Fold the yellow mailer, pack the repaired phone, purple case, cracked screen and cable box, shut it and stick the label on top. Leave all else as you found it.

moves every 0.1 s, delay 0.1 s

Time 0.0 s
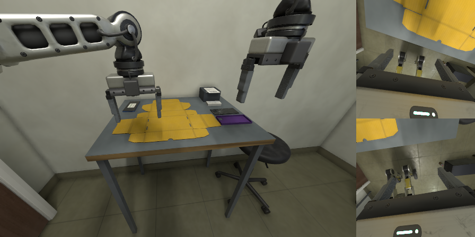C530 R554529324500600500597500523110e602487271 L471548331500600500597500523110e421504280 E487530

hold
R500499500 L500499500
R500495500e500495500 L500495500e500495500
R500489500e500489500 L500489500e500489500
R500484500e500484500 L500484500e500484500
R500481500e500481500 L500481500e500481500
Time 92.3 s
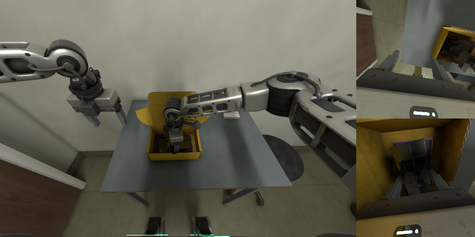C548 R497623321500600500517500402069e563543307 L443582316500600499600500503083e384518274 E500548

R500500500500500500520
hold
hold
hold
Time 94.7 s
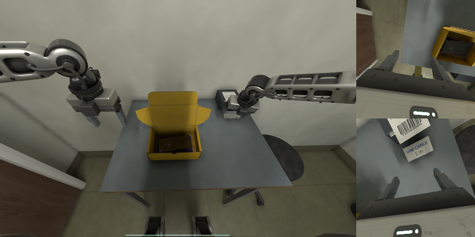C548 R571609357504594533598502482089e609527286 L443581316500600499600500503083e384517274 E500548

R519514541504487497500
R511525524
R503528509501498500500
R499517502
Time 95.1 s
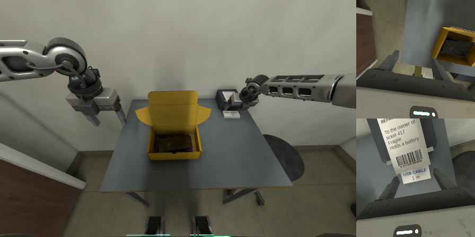C548 R578616371502593536600499496089e603533291 L443581316500600499600500503083e384517274 E500548

hold
hold
hold
hold
R499500500500500500519
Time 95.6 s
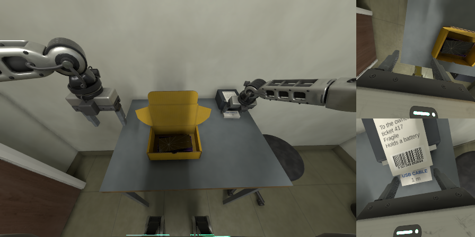C548 R578620371502593537600500497089e602536292 L443581316500600499600500503083e384517274 E500548

hold
hold
hold
R500503500
R499511499
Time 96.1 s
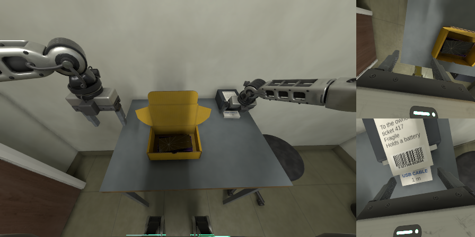C548 R578620371502593537600499497108e602536292 L443581316500600499600500503083e384517274 E500548

R498516499500499500500
R499517499
R500513500
R500507500
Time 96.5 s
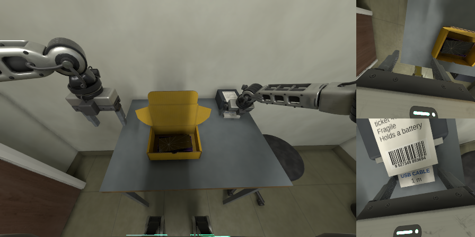C548 R577625371501593537600500498108e601539293 L443581316500600499600500503083e384517274 E500548

hold
hold
R500502500499500499480
hold
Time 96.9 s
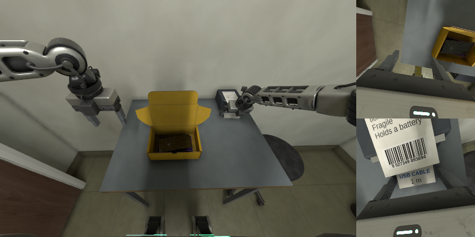C548 R577627371501593537600500498108e600540293 L443581316500600499600500503083e385517275 E500548

hold
R502502500500501499497
R502496498
R502480493
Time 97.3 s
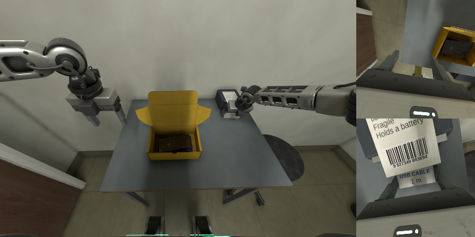C548 R577627371501593536600500497089e600540293 L443581316500600499600500503083e385517274 E500548

R499465486500500500490
R493462476500499500490e521472484
R485469465
R486483472500499500503
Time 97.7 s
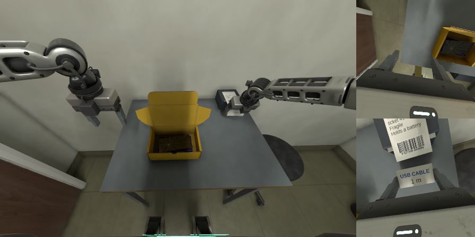C548 R575614363501593537600500498085e607532288 L443582316500600499600500503083e384518274 E500548

R494496488
hold
R500501500
hold
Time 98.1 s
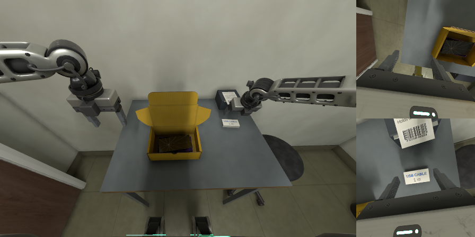C548 R573612357501593537600499499088e610529285 L443582316500600499600500503083e384518274 E500548

R500502499500501500520
R501511497500504500500
R501519494501506500500
R501515496501504501500
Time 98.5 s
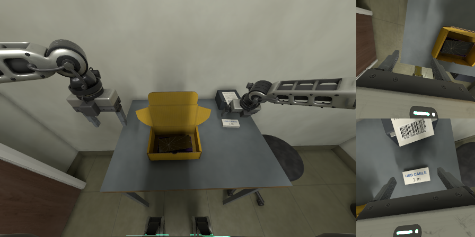C548 R573615356502593537600499495108e610530285 L443582316500600499600500503083e385518274 E500548

hold
hold
hold
hold
R498511499
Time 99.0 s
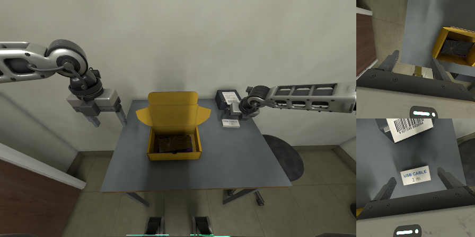C548 R573617356502593537600500492108e610531285 L443582316500600499600500503083e385518274 E500548

R497523499
R497526499
R499520500
R500511500
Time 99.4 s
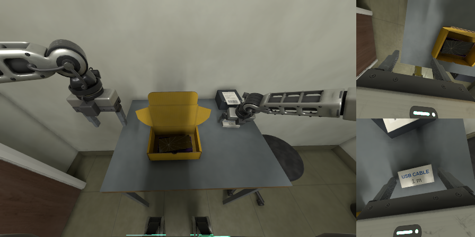C548 R572626355502593537600500493108e608535287 L443582316500600499600500503083e384518274 E500548

hold
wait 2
R500500500500499499479
hold
R500500500500500500500
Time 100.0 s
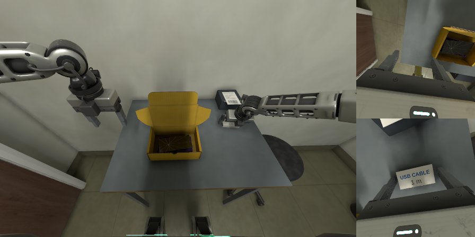C548 R572628356503593537600500493108e607537288 L443582316500600499600500503083e384518274 E500548

R500500500
R500491497
R500476493
R497465486
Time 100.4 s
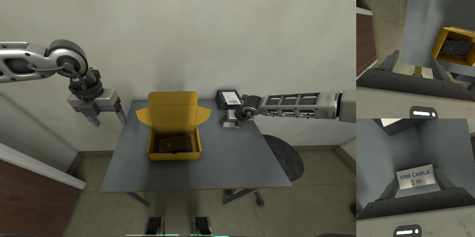C548 R572626355503593537600500493088e608536287 L443582316500600499600500503083e384518274 E500548

R492463477500499500500
R484469467500498500500e513484484
R475479457500496500500e511488486
R470487452499495500500
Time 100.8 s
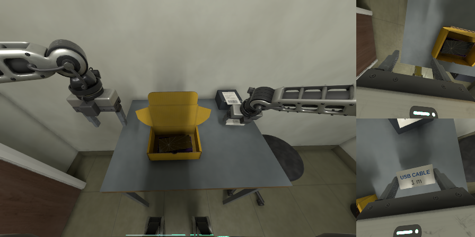C548 R568611345502593538600500495087e614528280 L443582316500600499600500503083e384518274 E500548

R469489452499496500500
R473490457500497500500
R478492465500497500500
R485495477
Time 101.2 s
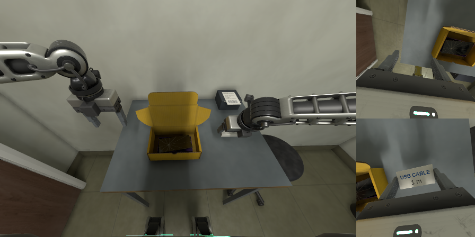C548 R556606325500593538600500501087e617527277 L443582316500600499600500503083e385518275 E500548

R493498490499499500500
hold
hold
hold
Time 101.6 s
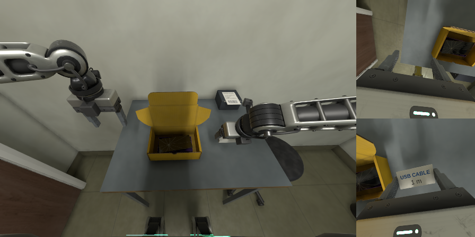C548 R552605319499593537600500503087e616527278 L443582316500600499600500503083e385518274 E500548

hold
R485501501500500500497
R470501501500500500509e477498528
R456501501e464499538
R447500502500499500497e456503540
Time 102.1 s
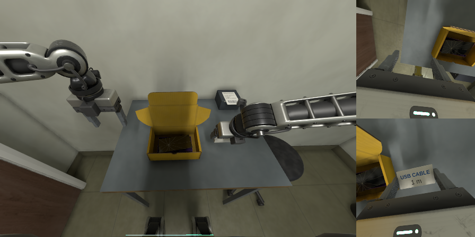C548 R545605319499593537600500503087e611527284 L443582316500600499600500503083e384518275 E500548

R443500502500499500509e447503539
R441500502
R440501501500500501509
R441502501
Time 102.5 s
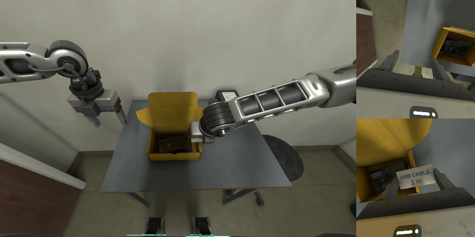C548 R521606320500593537600499503087e589529301 L443583316500600499600500503083e385518275 E500548

R448506502
R459514502
R477524503
R493530503
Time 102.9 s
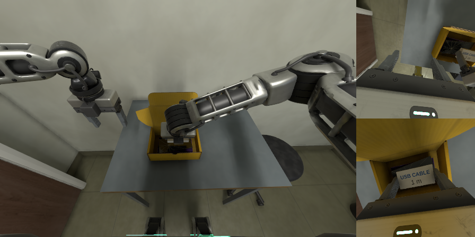C548 R500608320499593537600500503087e567534307 L443583316500600499600500503083e385518275 E500548

R500528502
R501521501
R500511500
hold
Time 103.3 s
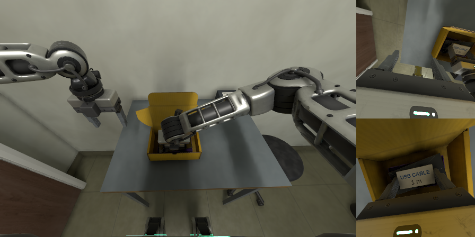C548 R496619321499593537600500503087e563541307 L443583316500600499600500503083e384518275 E500548

hold
R501500500500500500513 L500500500500500500460
L500500500500500500460
R500500500 L500500500500500500460
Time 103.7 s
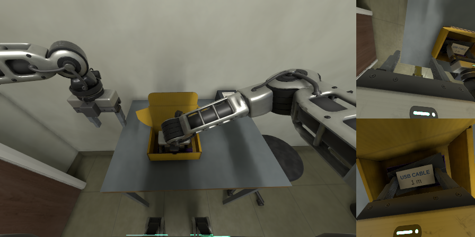C548 R496621321499593537600500503095e563542307 L443583316500600499600500503077e385518275 E500548

L500500500500500500460
L500500500500500500463
hold
R500497500 L501499501
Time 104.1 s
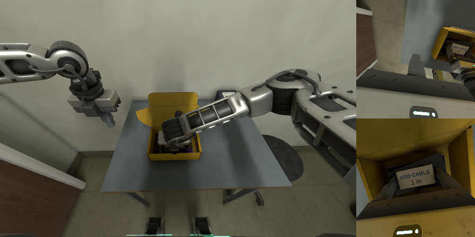C548 R496621321499593537600500503100e563542307 L443583316500600499600500503000e385518275 E500548

R500483499 L508491504
R501468497 L516481509
R506461491499502501500 L523473513
R514463487497505504500 L528469515
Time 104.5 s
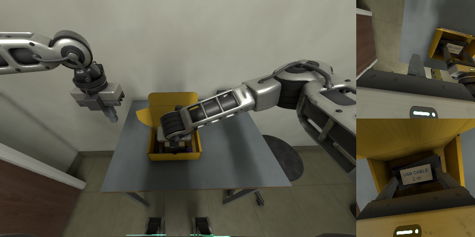C548 R497612320498593537600500503100e564537308 L447577318500600499600500503000e387516277 E500548

R532474493493512510500 L531467517
R548486502489519515500 L533468518
R556491506487522518500 L537474517
R556491506486522518500 L540483517e537487521
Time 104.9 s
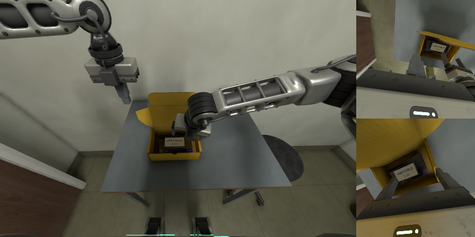C548 R510602318491595529598513485100e585532303 L459564325500600499600500503000e398509287 E500548

R554489508486521517500 L542492516e539490520
R552486512485520516500 L542497515
R550483517483519516500 L541500515
R547481519482517515500 L538502514
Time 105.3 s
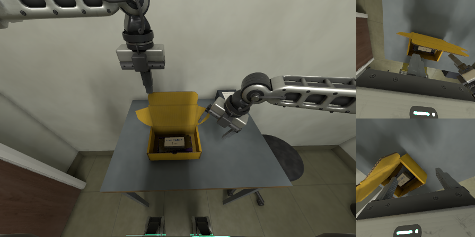C548 R536595323470595511579531447100e612532283 L480559333500600499600500503000e415504296 E500548

R539482517484513512500 L529508510
R530485513488510509500 L518512506
R516492507493506505500 L507509503
hold
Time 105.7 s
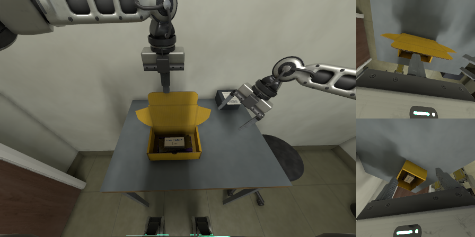C548 R552588330455589499561530427100e620533273 L491563337500600499600500503000e428506301 E500548

L500500500
R499500500
R500500500500500500500
hold
R500500500500500500460 L500501500
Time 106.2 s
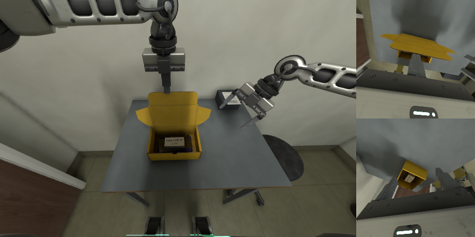C548 R552588330455589498561530426100e620533273 L491563337500600499600500503000e428506302 E500548

R500500500500500500460 L500504501
R500500500500500500460 L500507501
R500500500500500500460 L500507500
R500500500500500500460 L500505498501500500500
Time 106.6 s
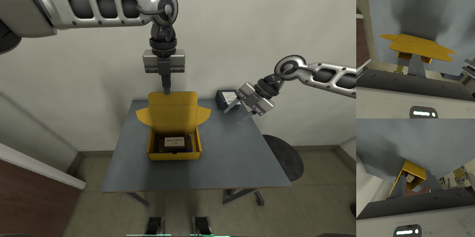C548 R552588330454589498561530427051e620533273 L491564337500600500600500503000e428507302 E500548

R500500500500500500478 L500506495502500500500
L500506492504500500500
L500508489507500500500
L500510486509500501500e491492494
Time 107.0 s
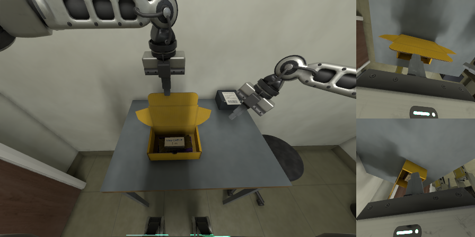C548 R552588330454589498561530427000e620533273 L491564336500600503600500503000e427506301 E500548

L500513483510500501500
L500517482512500501500
L500523483513501501500
L500528484513501501500
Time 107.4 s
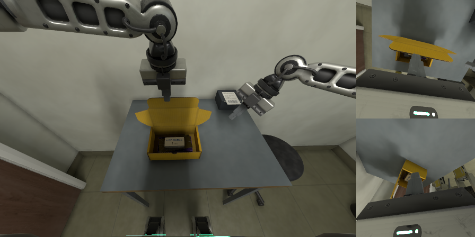C548 R552588330454589499561530427000e620533273 L491565329499597522600500504000e423501298 E500548

L500531488513500501500
L500527491513500500500
L500526494514500500500
L499526498515500501500
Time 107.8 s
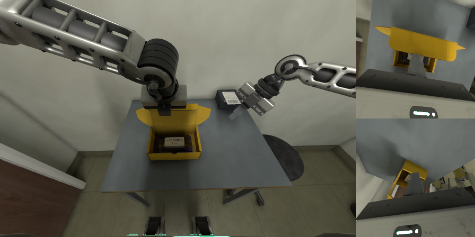C548 R552588330454589498561530427000e620533273 L491576323499591542600500503000e424501298 E500548

L499525503515500501500
L499524507514500500500e518512509
L499520509508500500500e512512507
L499515509503500500500e506509504
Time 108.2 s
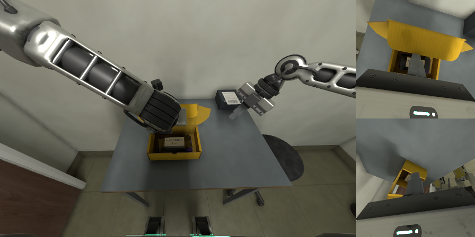C548 R552588330454589498561530427000e620533273 L491586324498579562600500503000e432505302 E500548

L499509506
hold
hold
hold
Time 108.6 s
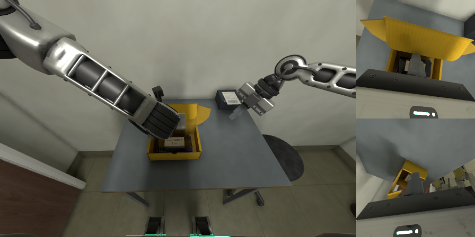C548 R552588330454589498561530427000e620533273 L491590326498577564600500503000e433508303 E500548

R497501504 L497496486497500500500
R495501508e495496509 L492492473494499499500
R493500509 L483491475491497496500
R492500510 L473493484488494491500
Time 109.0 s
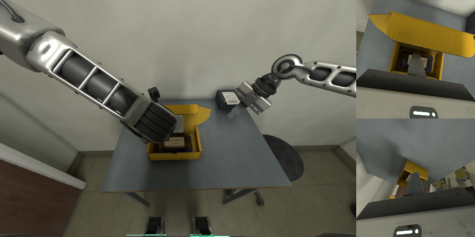C548 R551588332454589498561530427000e619532274 L489588319499581559600499504000e431506302 E500548

R491500511 L462496494485490486500
R490500512 L455497502483488482500
R490500513 L452498506481487480500
R490500513 L453497507481486480500
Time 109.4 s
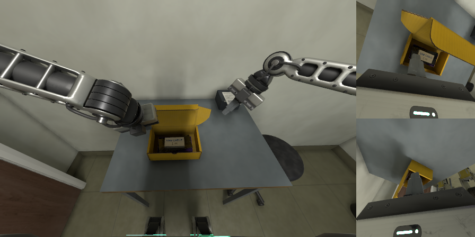C548 R547588337454589498561530427000e615532279 L472586317511591539595479521000e404508290 E500548

R491500512 L459498512482486481500
R492500511 L466500518482486482500
R492500509 L475504527481484485500
R491500506 L484506534481483488500
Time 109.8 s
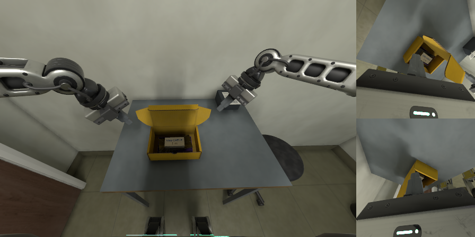C548 R543588341454589498561530427000e611532285 L456585322530593520582464545000e382517271 E500548

R490501504 L491507537482484489500e513504521
R490500501 L495506535483485490500
R490500499 L506504524488489493500
R490500499 L516502511494495497500
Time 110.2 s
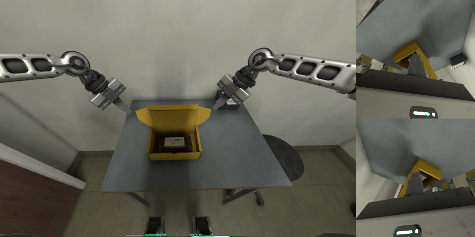C548 R538588343455589498561530427000e608532287 L451588338544590502559469575000e387520278 E500548

L513500504
L505500501500499500500
hold
hold
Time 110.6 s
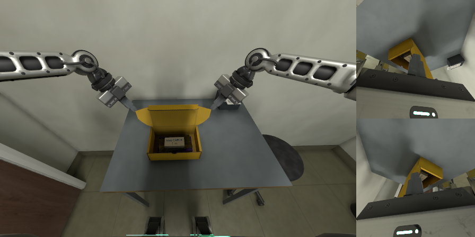C548 R536588343454589498561530426000e607532288 L456588340546589501556471577000e390521283 E500548

R498500497 L501500498
R496500494500501500500 L503500495500499500500
R498500491497506500500 L503501490498495500500
R500501488494511500500 L501501487494489500500
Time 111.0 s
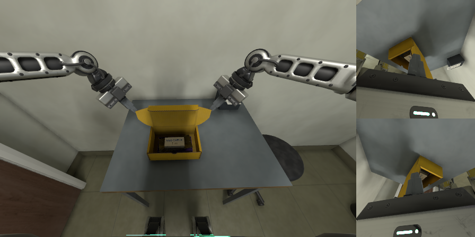C548 R535588341455589499560529425000e608532288 L456588339546589501555471578000e390520282 E500548

R500501485490519500500 L501501485490481499500
R499501484486527499500 L502502484486473499500
R497501483484530500500e506493493 L504502483484470499500e497491494
R494501483485529500500 L507501483485470499500e498491495
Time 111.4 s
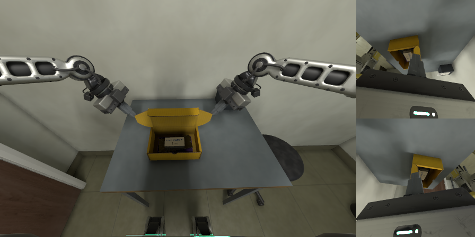C548 R536589335455589499532515406000e611531285 L456589332546589501526485595000e387519279 E500548

R491501483489523500500 L510500483488477499500e498497496
R487501484493514500500 L513501484492486500500e498502498
R485500486496506501500 L516500487497494500500
R482499488498502501500 L518499490
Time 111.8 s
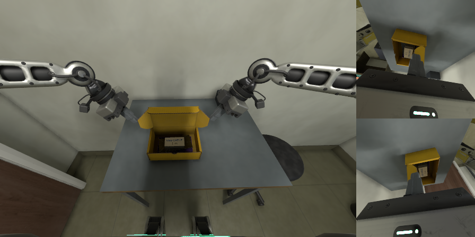C548 R532589328455589499504501400000e612529283 L461589325545589501498500600000e386517277 E500548

R480499491 L519499492
R478499494 L521499495499499499500
R479500497499503500500 L522500498498496499500
R483500500498505500500 L518500501498496500500
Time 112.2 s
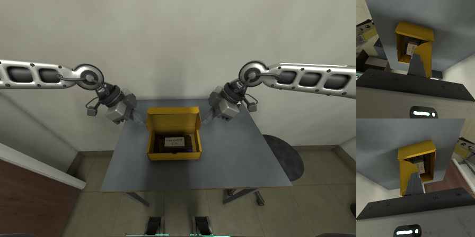C548 R525589324455589498503500400000e609529286 L468589323546589501497500600000e389516280 E500548

R500500502502496500500 L499500502502505500500
R519500504508485501500 L480499503508515500500
R528499510511477501500 L471499509512522500500
R528497517514473500500 L471498515514527500500
